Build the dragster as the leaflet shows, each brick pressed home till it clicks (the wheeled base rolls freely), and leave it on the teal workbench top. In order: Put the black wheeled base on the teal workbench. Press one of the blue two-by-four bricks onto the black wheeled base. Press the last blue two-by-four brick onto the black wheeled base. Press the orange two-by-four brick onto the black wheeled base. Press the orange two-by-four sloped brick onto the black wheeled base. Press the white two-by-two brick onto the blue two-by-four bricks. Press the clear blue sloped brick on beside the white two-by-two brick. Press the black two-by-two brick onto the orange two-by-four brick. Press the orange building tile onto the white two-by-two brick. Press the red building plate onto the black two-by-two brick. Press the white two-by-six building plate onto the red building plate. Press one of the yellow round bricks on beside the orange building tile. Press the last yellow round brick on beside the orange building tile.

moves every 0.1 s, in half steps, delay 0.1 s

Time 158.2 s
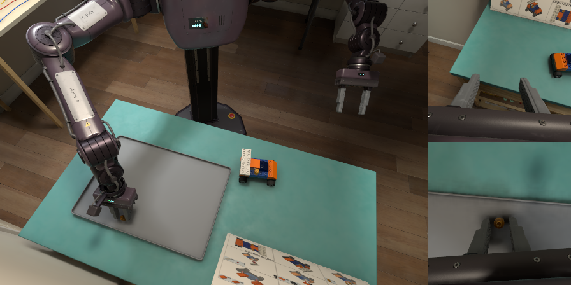C560 R426699295495594466401500514028e396601378 L608655369491564424401499511059e613609497

hold
hold
hold
hold
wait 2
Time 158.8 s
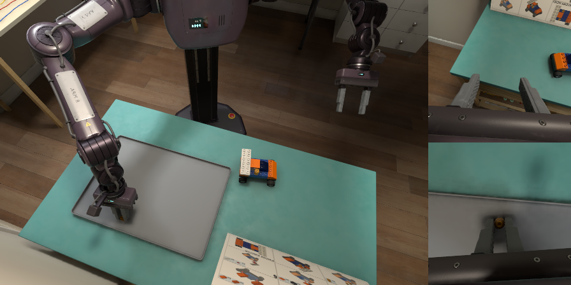C560 R426699295495594466401500514015e396601378 L608655369491564424401499511059e613609497

hold
R498498503
R498488503
R498476503
R498466503
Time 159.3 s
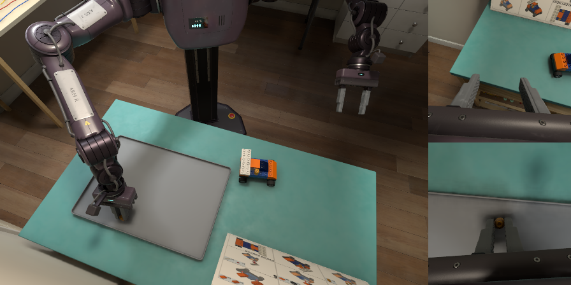C560 R425697295495594466401500514015e395600378 L608655369491564424401499511059e613609497

R502456504
R518446509
R539442518
R564456530
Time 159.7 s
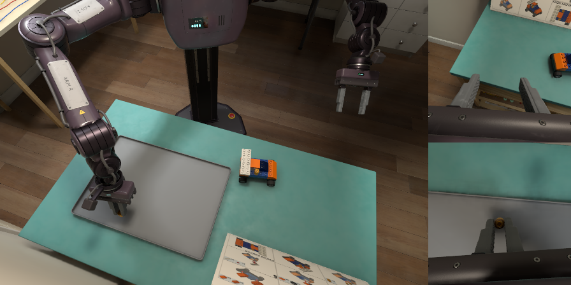C560 R428687297495594466401500514015e394596379 L607655369491564424401499511059e613609497

R584472540
R592482543
R594488542e543488478
R593490544
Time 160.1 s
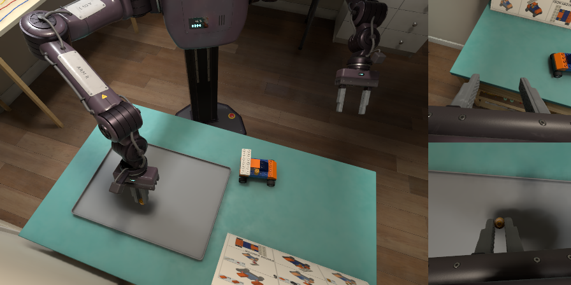C560 R450681306495594466401500514015e400592376 L608655369491564424401499511059e613609497

R592488543
R592490543500498500500
R593490544
R593488544
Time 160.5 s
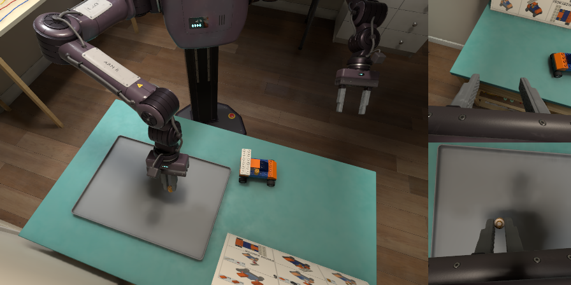C560 R471679315495594465401500513015e412591372 L608655369491564424401499511059e613609497

R592488543e574494481
R592490543e576494485
R593488544501498498500e582482491
R592488543e589472498
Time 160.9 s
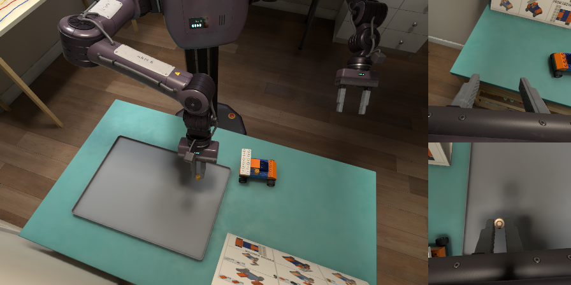C560 R492677325496594466401500513015e428589369 L608655369491564424401499511059e613609497

R593488541e597468505
R592488543e596480510
R592488543500498500500e591490514
R592490543e595484523
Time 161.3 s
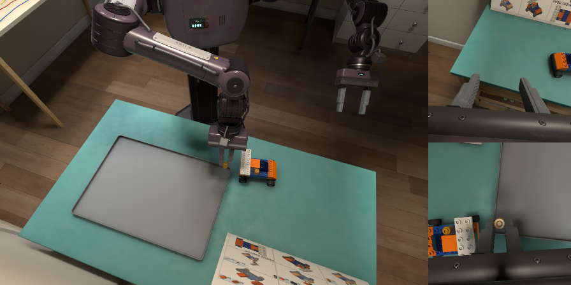C560 R513674334496594466401500512015e448583371 L608655369491564424401499511059e613609497

R592490543e601476535
R587498542e598492537
R578510538
R551522524
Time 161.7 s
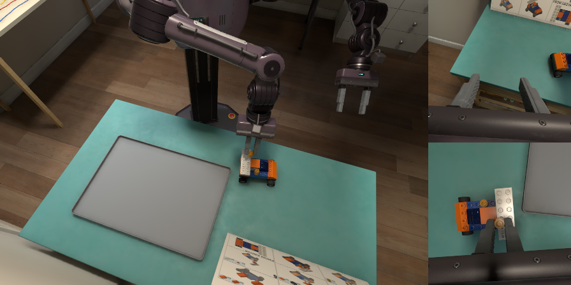C560 R533675343495594466401499512015e468582379 L608655369491564424401499511059e613609497

R521528511
R504522505
R499510502
hold
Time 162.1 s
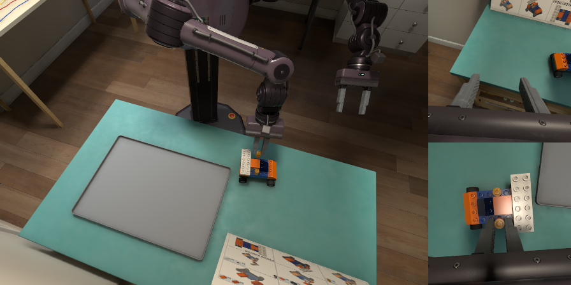C560 R536679344496594466401500512015e471585379 L607655369491564424401499511059e613609497

hold
hold
hold
R496502500
R497508498
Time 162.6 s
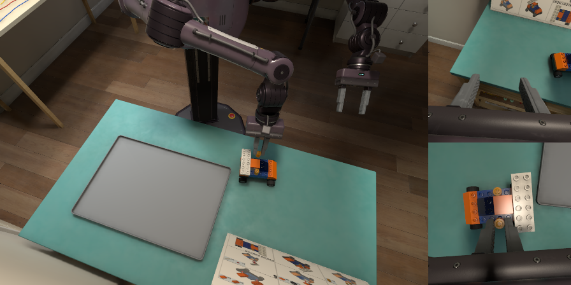C560 R536679344496594466401500511015e471585379 L608655369491564424401499511059e613609497

R498518499
R499526502
R497522501498500499500
R497516498
